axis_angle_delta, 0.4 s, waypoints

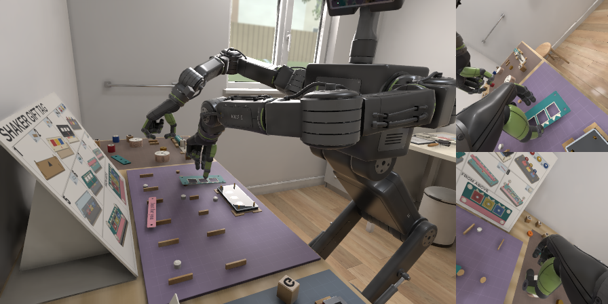R 536 -299 103, 0 -1 -100, 99 -15 0, 14, tips 17 26 106, 17 68 108, 6 43 74, -10 40 66, -21 39 60. L 438 -140 46, 10 -3 -99, 8 100 -2, 50, tips 15 -14 125, 24 -79 125, 6 -80 125, -10 -40 66, -21 -39 59. Base. Camera 683 567 345, -40 -86 -31, -91 40 5

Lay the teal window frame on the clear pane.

right position: 0.0 0.0 0.0; rotation: 0.52 -0.04 0.85 0.2; gripper: 1.4; thumb: 0.0 0.0 0.0; index: 0.0 0.0 0.0; middle: 0.0 0.0 0.0; ring: 0.0 0.0 0.0; little: 0.0 0.0 0.0
left position: 0.1 0.0 -2.2; rotation: 0.41 0.51 0.76 0.5; gripper: 5.0; thumb: 0.0 0.0 0.0; index: 0.0 0.0 0.0; middle: 0.0 0.0 0.0; ring: 0.0 0.0 -0.1; little: 0.0 0.0 0.0
base: 0.0 0.0 0.0
